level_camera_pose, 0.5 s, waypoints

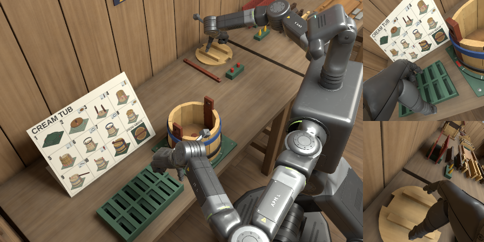R 127 1081 1487, -16 98 14, 67 0 74, 96, tips 15 -12 123, 24 106 124, 6 106 125, -10 40 66, -21 39 59. L -80 982 660, 0 100 0, 80 0 -60, 59, tips 15 4 124, 15 -97 126, 6 -44 74, -10 -40 66, -21 -39 60. Base. Camera 1146, -3 74 67, 100 4 0
R532770622484598514567500574096t500500500i500500500m500500500r500500500l500500500 L480746415500600500580500440059t500500500i500500500m500500500r500500500l500500500 B500500500

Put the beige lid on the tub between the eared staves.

R531778622484598514567500574096t501501501l500500499 Li500501500
